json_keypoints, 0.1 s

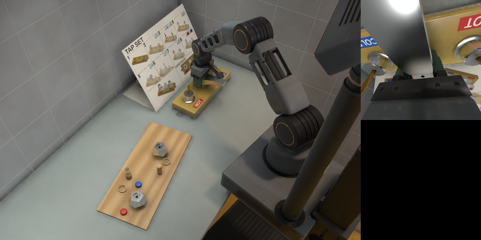R 571 -139 906, 0 0 -100, -19 98 0, 42. Base. Camera -149 724 1938, 46 -47 -76, -71 -70 0
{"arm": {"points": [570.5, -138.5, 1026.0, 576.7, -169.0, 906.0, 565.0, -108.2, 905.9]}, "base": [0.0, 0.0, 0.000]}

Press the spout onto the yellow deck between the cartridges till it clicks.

{"arm": {"points": [570.4, -138.7, 1011.7, 575.3, -164.5, 891.8, 565.5, -113.5, 891.7]}}
